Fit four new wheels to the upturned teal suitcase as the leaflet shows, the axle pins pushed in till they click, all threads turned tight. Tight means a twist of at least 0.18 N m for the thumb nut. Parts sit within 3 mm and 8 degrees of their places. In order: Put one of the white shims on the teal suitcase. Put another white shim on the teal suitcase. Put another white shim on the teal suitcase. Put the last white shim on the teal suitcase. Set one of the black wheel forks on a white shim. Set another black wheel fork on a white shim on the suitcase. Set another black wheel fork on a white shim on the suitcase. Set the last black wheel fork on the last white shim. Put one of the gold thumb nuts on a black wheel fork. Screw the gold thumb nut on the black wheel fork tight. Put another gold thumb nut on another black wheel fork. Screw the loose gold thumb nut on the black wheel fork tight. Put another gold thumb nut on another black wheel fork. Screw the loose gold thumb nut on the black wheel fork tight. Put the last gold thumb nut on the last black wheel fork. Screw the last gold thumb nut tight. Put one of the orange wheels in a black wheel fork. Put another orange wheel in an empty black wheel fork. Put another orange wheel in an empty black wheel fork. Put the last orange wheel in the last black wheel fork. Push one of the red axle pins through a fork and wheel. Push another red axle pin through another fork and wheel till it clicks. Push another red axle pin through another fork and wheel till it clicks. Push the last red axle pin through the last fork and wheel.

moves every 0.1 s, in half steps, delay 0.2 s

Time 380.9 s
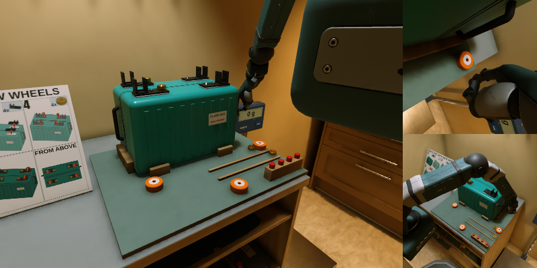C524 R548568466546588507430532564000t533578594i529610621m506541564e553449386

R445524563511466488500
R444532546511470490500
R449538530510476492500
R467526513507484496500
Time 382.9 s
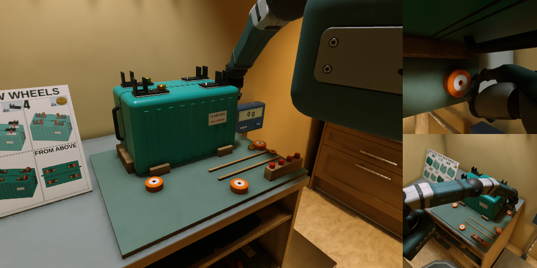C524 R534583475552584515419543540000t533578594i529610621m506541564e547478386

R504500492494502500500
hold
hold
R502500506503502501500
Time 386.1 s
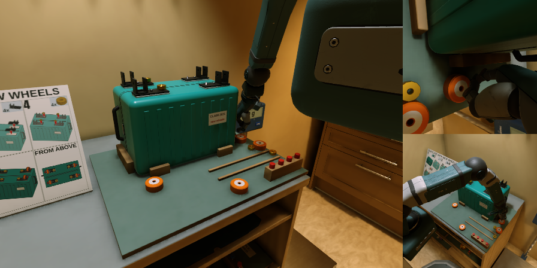C524 R547583450552584517421539547000t533578594i529610621m506541564e550450386

R501490502
R499478503498502501500
R499472496500514506500
R501470489504524511500
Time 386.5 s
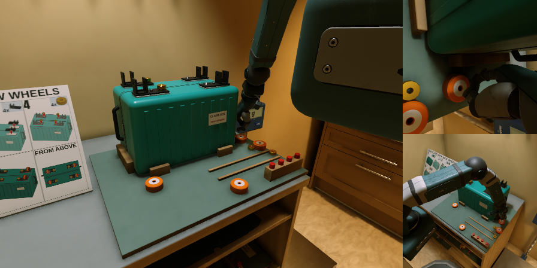C524 R547581450552584516421540547000t533578594i529610621m506541564e550449386

R503470484505530515500
R505470484505532515500
R505470484505532515500
R504470482506532517500
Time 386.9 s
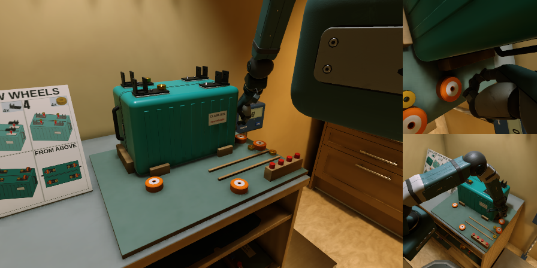C524 R547575447546588509429530563000t533578594i529610621m506541564e551441384

R504470482504532518500
R504470482504532518500
R505470484504530518500
R505472484503528516500
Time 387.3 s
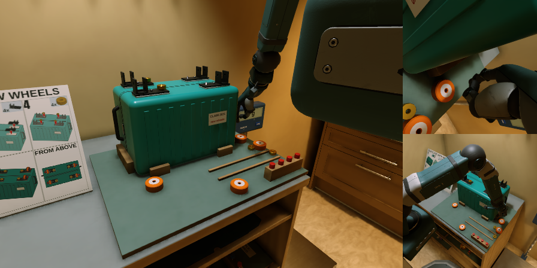C524 R547569443535593502442520579000t533578594i529610621m506541564e553434382

R505482490503518509500
R503494497
hold
hold
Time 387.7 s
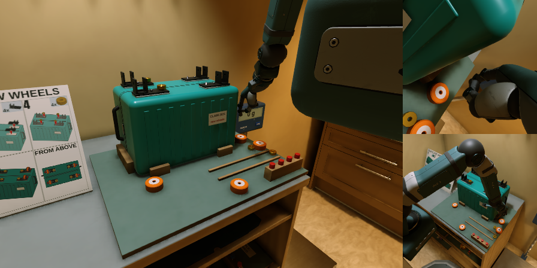C524 R548565440528596500452514587000t533578594i529610621m506541564e554430380

hold
Rt499493508i498499501
Rt497472524i494498502m500500503
Rt491443531i491497502m501501506
Rt487422521i491496502m501502509
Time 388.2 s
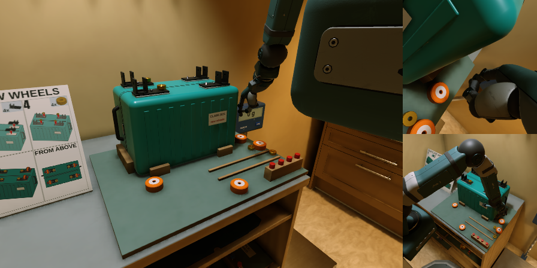C524 R548565440528596500452514587000t533575598i528610621m506541564e554430380

Rt486440508i492497501
Rt489460498m500502504
hold
hold
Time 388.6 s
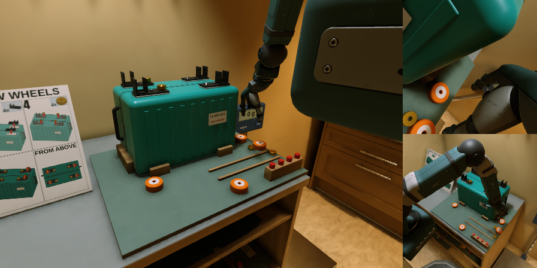C524 R548565440529596500452514587060t519500626i517606624m507542573e554430380

hold
hold
hold
R499520490501512508500t500510502i500490502
R498538482503524516500t500517502i500483502
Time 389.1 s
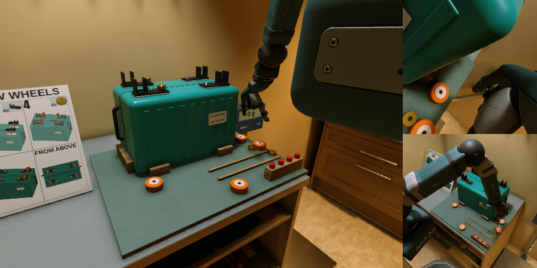C524 R548565440529596500452514587071t515488623i515606624m506543574e554430380

R497544478504528518500t500516501i500484501
R497536478506528517500t500511500i500489500
R498532475506526519500t500510500i500489500
R498534475506526519500t500513500i500488500
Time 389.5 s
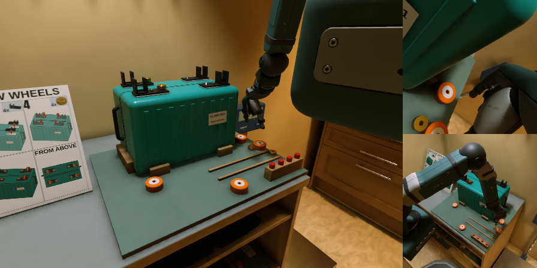C524 R547572437518598498465508593047t515504625i515589625m506543574e554435383

R497538478504526518500t500512500i500488500
R497540480503522516500t500502500i500497500
R498526488503514509500t501513498i501486498m500500498
Rt500502500i500498500m500501500
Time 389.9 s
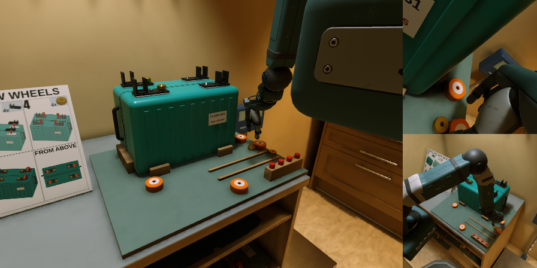C524 R546580432505600499483501599027t515517625i515575626m506543574e554442385

Rt500500499i500499500m500500501
Rt499498500
R500502500
R500516500i500501500
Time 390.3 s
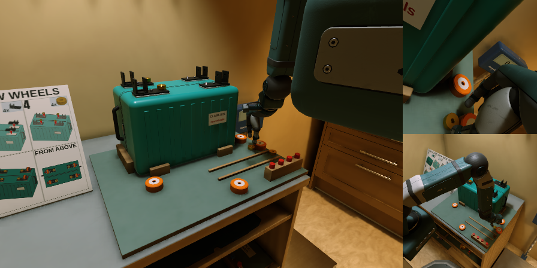C524 R546582431502600500487500599023t515520624i515572625m506543574e554443385

R500532500
R499534503
R499528503
R500520500500500500500
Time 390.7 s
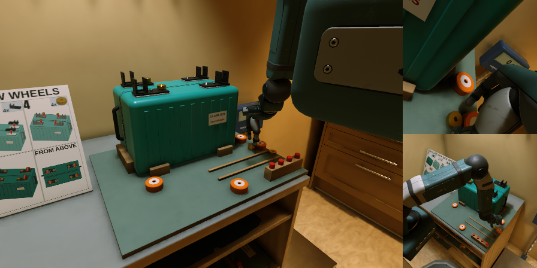C524 R546586431502600500487500599023t515521624i516573625m506543574e554448386

R499516498
R500510500
R500504500
hold
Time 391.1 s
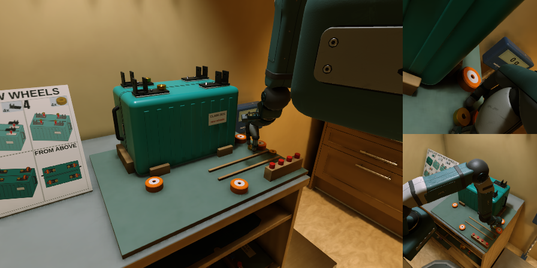C524 R545591431502600500487500599023t515521624i515573625m506543574e554451387

hold
Rt500504500i499495500
hold
Rt500504500i500495500
Rt500503500i500495500
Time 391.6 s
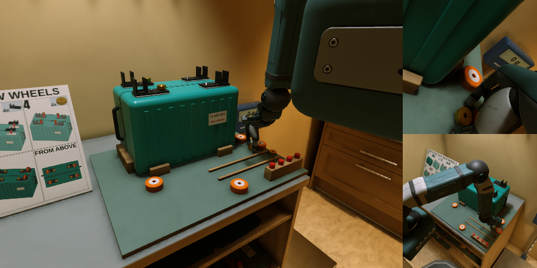C524 R545591431502600500487500599020t515522624i515571625m506543574e554451387

Rt500503500i500495500
Rt500503500i500495500
Rt500503500i500494500
Rt500501500i500497499
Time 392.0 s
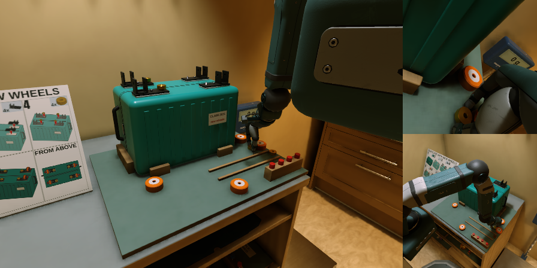C524 R545591431502600500487500599014t515526624i515566626m506543574e554451387

Rt500506499i501493498m500500498
Rt501511497i502490496m500500497
Rt501513496i502488496m500500497
Rt501514496m500500497
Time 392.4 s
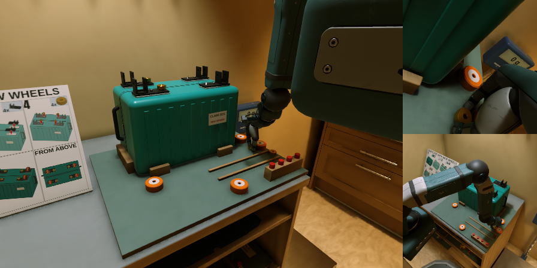C524 R545591431502600500487500599012t515526624i515563625m506543574e554451387

Rt501513497i502488497m500500497
Rm500500497
Rt501510498i502490497m500500497
R500492500t500504499i500494498m500500497
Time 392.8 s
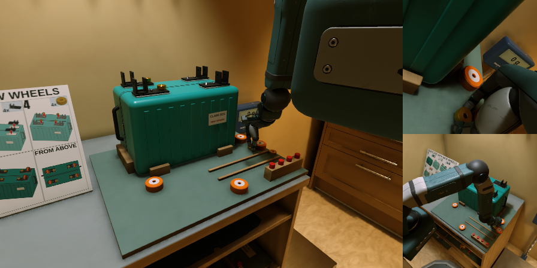C524 R545591431502600500487500599010t515528624i516563625m507544570e554451387

R500478500m500500497
R500460500t500505499
R498444501i501495499m500501498
R497428505500498500500
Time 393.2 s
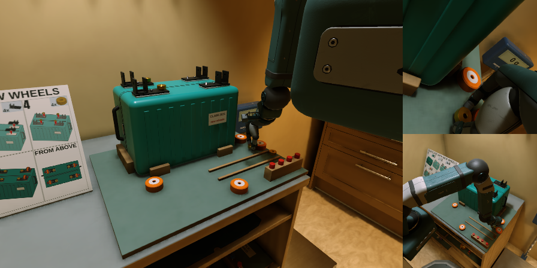C524 R545588431502600500487500599012t515527624i515563625m507544566e554447386

R492412509
R488400515
R486394520500496500500t500507498i501493498
R480392523t500508498i501491498m500500499
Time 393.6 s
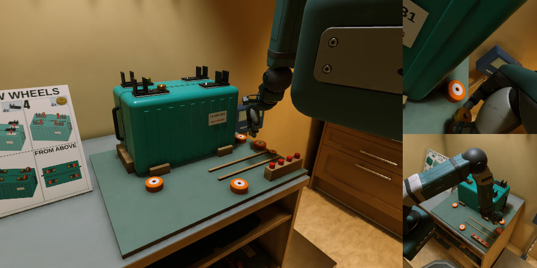C524 R544571433502600501486500599012t515527624i515563625m507545565e554431381

R475394527498496501500t500510498i501490497
R469396532498494501500t501511498i502489497
R463398536499492498500t501512497i502488496m500500499
R455404536500492500500
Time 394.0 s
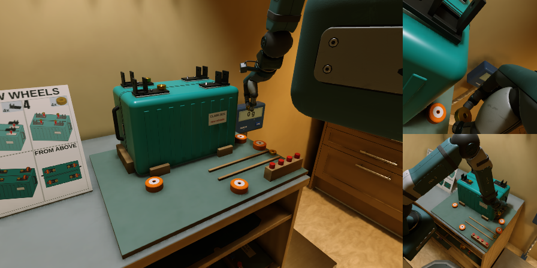C524 R540549438502600500483500599011t515528624i515563625m507545564e553415372

R448408539500492500500i502487496
R434418537500488500500
R424426536500486500500t500512497
R412438534500486500500
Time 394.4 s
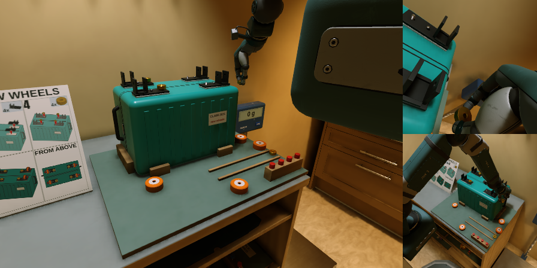C524 R530529445502600500477500597011t516528624i516563625m507545563e550406364

R403452531500486500500
R395468527500484500500t500508498i500492498
R392482524500484500500t500505499i500495499
R401498521501486502500m500500501
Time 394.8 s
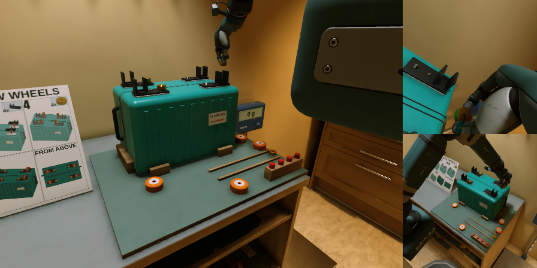C524 R512517452502600500467500594011t516528624i516563625m507545563e543407363

R422520518501490502500
R448526514501494502500t500506499i501492498
R477516506t500508498i501491497
R494504500t500507498i501493498m500500499
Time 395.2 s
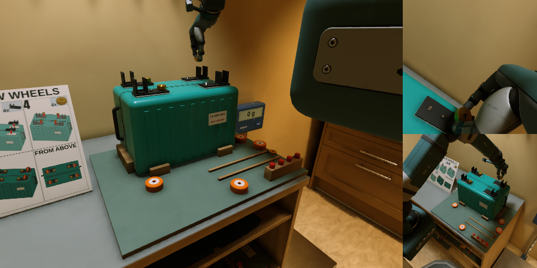C524 R493518456502600500458501591012t516528624i515564626m507545564e535414366

Rt500505499i501495499m499500500
Rm500500501
R492508496500496500500
R479524488501494497500i501494498
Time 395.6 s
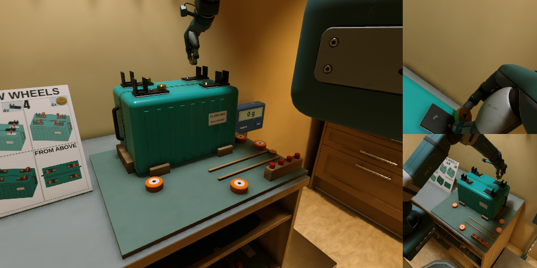C524 R492519456502600501458500591012t516527624i515563626m506544563e535415367

R474534486501492497500
R479532488499494498500
R489526493
R495518497500498500500
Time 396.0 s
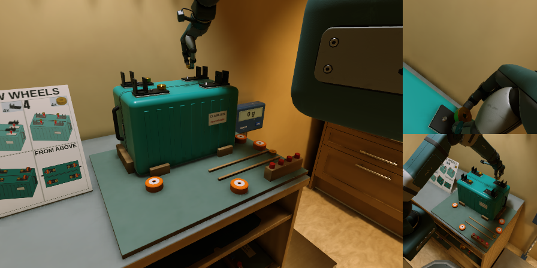C524 R488524454503600501454500589012t516527624i516563625m507544565e532418368

R497514499
R497510499
R500510500
R500508500
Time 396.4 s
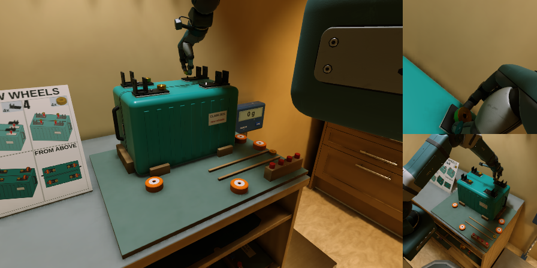C524 R487528454503600501453501588012t515527624i516563625m507544565e531420368

R500506500
hold
hold
R500502500t500504499i500496499
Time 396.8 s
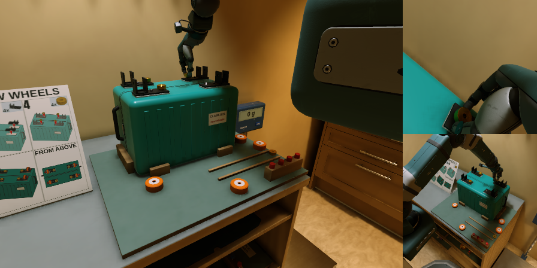C524 R487530454503600501453501588012t515527624i516563625m507544565e531420369

Rt500501500i500499500
Rt500499500i500501500
Rt500497500i500503500
Rt500495500i500505500
Rt500484500i500518500m500498503
Rt500482500i500521500m500500506
Rt500486500i500516500m499500506
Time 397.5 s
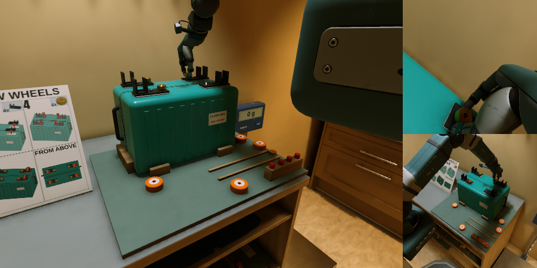C524 R487530454503600501453501588018t515523624i515567625m507544565e531420369

Rm499500506
Rt500498500
Rm500500503
hold
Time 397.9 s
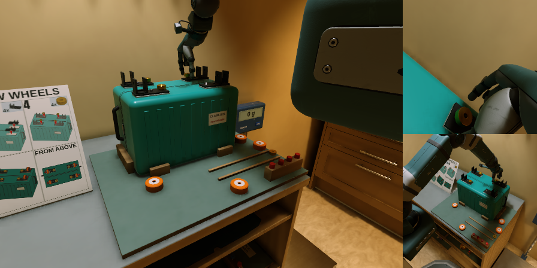C524 R487530454503600501453501588043t515507625i515586626m506543572e531420369

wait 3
R503498495498502501500
R504498488
R504498488496504501500
R504500492496504501500
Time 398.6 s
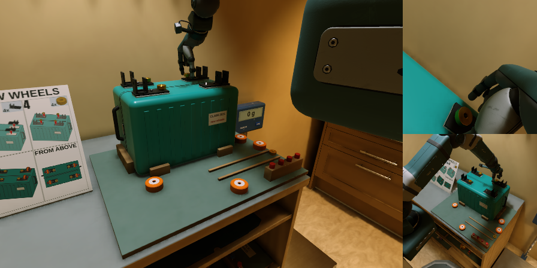C524 R487530453503600500453501588044t515507625i515586626m506544574e531420368

R504500494496504501500
R508500493496504501500
R520500489498506501500
R532502483498506501500
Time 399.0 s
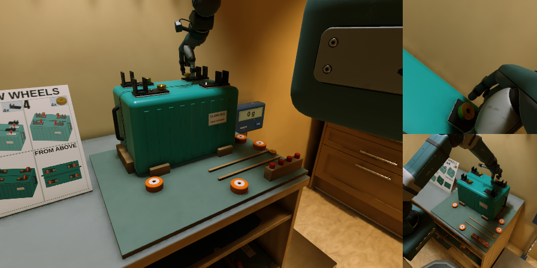C524 R488530451502600498456503590044t515507625i515586626m506544574e532419368

R536502475500504500500
R528498470
R514500466
R497500465500498500500
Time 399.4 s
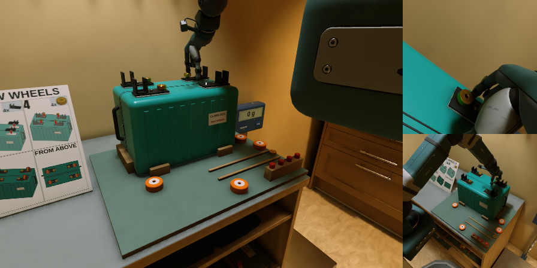C524 R494530447501600497459503591045t515507625i515589625m506544574e535414366

R482502470500494500500i501496500
R470500479499492498500
R462500494i503499501
R461502511500494500500
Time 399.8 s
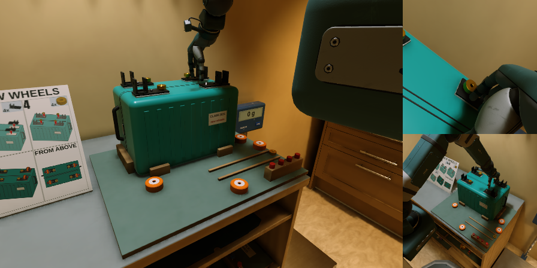C524 R494530441501600497458503590043t515507625i513584625m506544574e534412364

R470504525i502505500
R483502531500500500500i501507500
R501500534i500509499
R515500531500504500500i499508499
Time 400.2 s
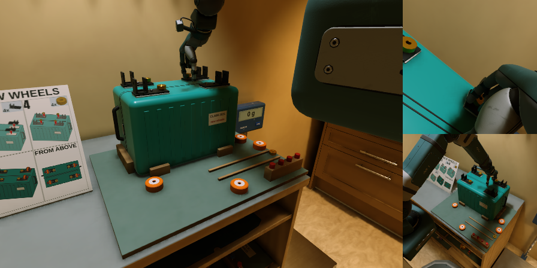C524 R488530443502600497455503589041t515507625i517581626m506544574e531415365

R526500521500506500500i499506499
R534500506498506501500i498502500
R530498490500504500500i498500500
R524500477500502500500i498498500
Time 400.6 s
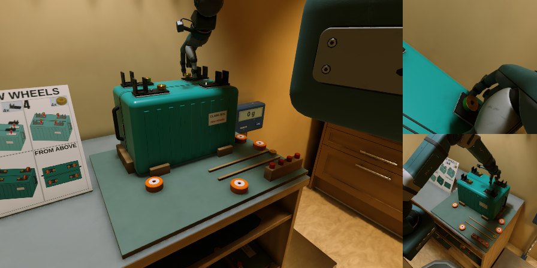C524 R491530448502600497457503590046t515507625i517591625m506544574e533416367

R511500471500500500500i499496500
R497500467500498500500i500493501
R482500472500494500500i501493501
R470500479i503493501
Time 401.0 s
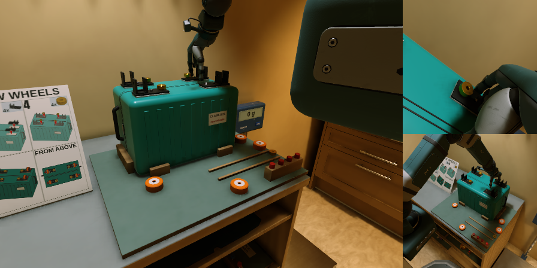C524 R495530444501600497459503591047t515507625i513592624m506544574e535413365

R462502494499492498500
R460502507i503501501
R470502523i502504501
R484502533500500500500i501507500
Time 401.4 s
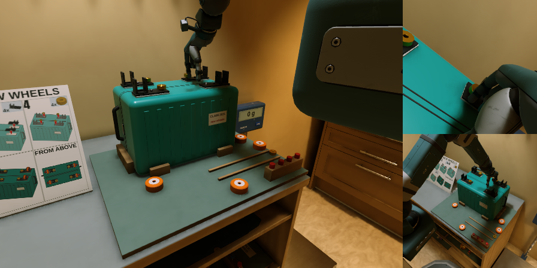C524 R491530441502600497456504589041t515507625i515580625m506544574e532413364

R499502534500502500500i500509500
R513500532500504500500i499509499
R528500520500506500500i499507499
R536500507501506502500i498503499
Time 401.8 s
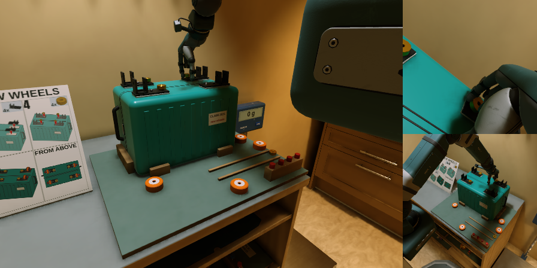C524 R488530446502600497455504589043t515507625i518586626m506544574e532417367

R531498492i498500500
R523500480500502500500i498497500
R514500485i499496500
Ri500493500
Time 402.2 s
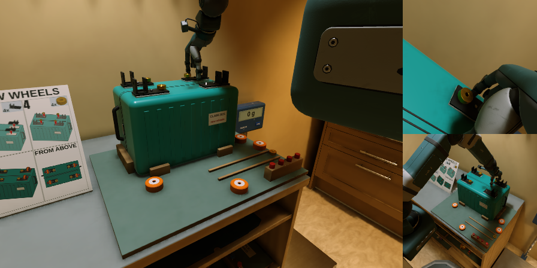C524 R494530447501600497459503591047t515507625i515593625m506544574e534415366

Ri501494500
Ri501496500
R497500497
R497500484i501497501
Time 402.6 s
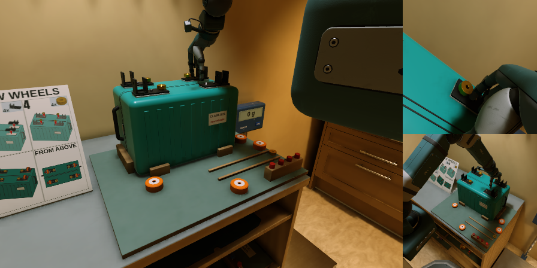C524 R495530446502600497459503591044t515507625i514587625m506544574e535414366

R493500473500498500500i501498501
R482500472500494500500
R470500481500492500500
R465500495i502501500
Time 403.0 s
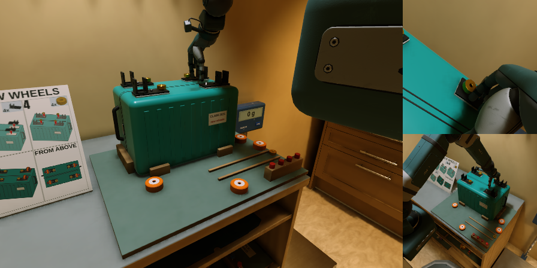C524 R494530442501600497458503591042t515507625i514584625m506544574e534412364

R466502512500496500500i502503500
R474502524i501505500
R484500533i500507500
R501500534500502500500i499509500
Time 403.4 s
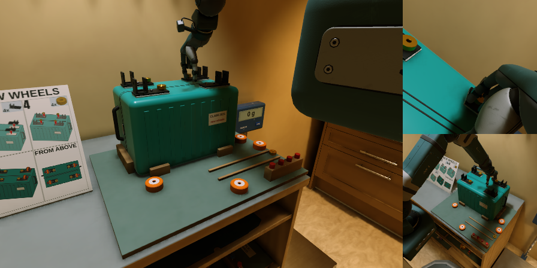C524 R488530442501600497455503589040t515507625i517580626m506544574e532414365

R515500531500504500500i499509500
R528500520500506500500
R536500507500506500500i498501499
R533498491
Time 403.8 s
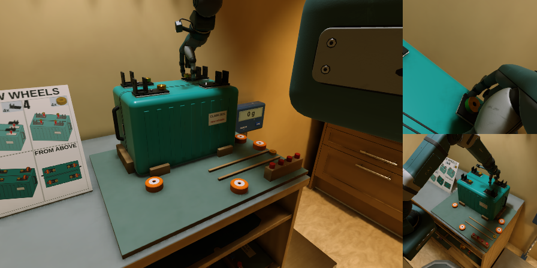C524 R490531448502600497457504590046t515507625i516591626m506544574e532417367

R524500477500502500500i499498500
R511500471i500496500
R497500467500498500500i501494501
R482500472500494500500i501493501
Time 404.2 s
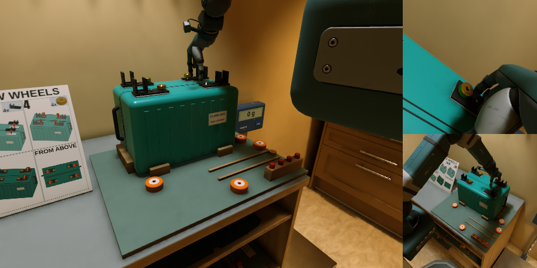C524 R495531445501600497459503591046t515507625i514592625m506544574e535414366

R470500481500494500500i502494501
R462500494500494500500i503498500
R463502510499494498500
R472502524i502504500
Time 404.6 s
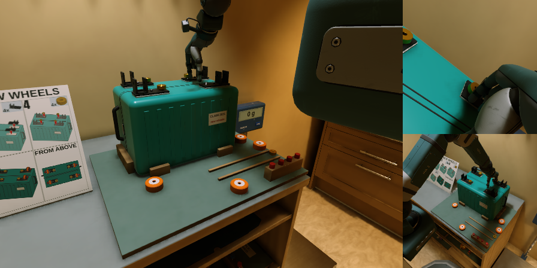C524 R492530441501600497456503590041t515507625i514581625m506544574e533413364

R483502531500500500500i501507500
R499502534i500510500
R515500533500504500500i499510500
R529500522500506500500i498508500
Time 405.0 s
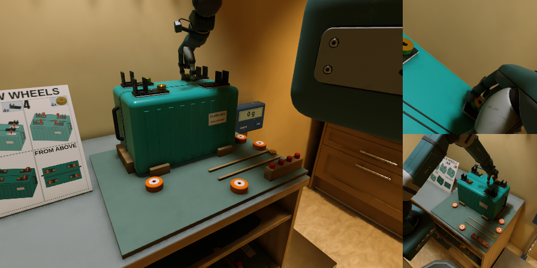C524 R487531445502600497455504589042t515507625i518583626m506544574e531416366

R536500507500508500500
R530498490i498500500
R524500477500502500500i498498500
R511500471i499496500
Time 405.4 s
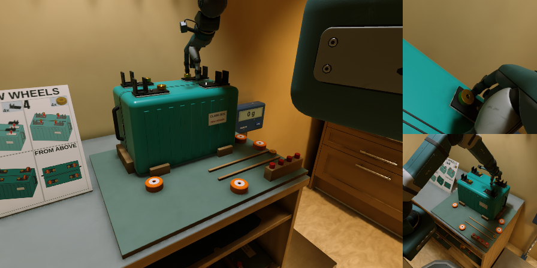C524 R494531447501600497459504591046t515507625i516592625m506544574e534416367

R500500468500498500500i500493500
R482500472500494500500i502493500
R470500481500492500500i502494500
R462500494i503497501
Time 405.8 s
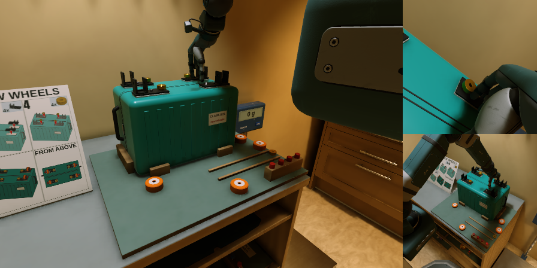C524 R495531442501600497458503591044t515507625i513587625m506544574e534413365

R463502510500494500500
R472502524i502504501
R483502531500500500500i501507500
R499502534i500510500
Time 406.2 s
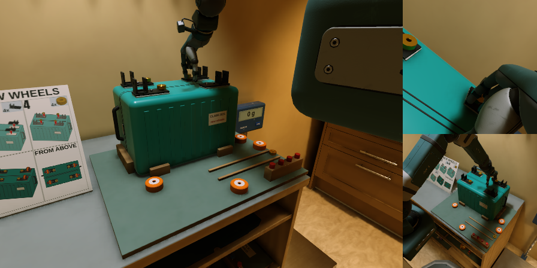C524 R489531442502600497455503589039t515507625i516578626m506544574e532414365

R513500533500504500500i499511499
R529500522500506500500i499509499
R537500509498506501500i498504499
R533498491500506500500i498501500
